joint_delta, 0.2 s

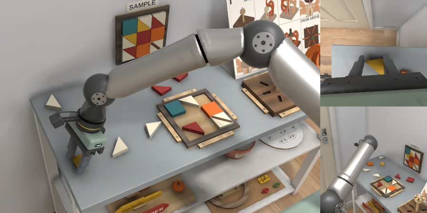R joints -20 61 44 73 -29 45 -36, 496 519 25, -4 35 -94, 99 10 0, 46. Torso joints 460. Camera -87 681 823, 58 -40 -70, -50 -86 8

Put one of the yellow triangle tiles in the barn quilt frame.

R500500500500500500500494
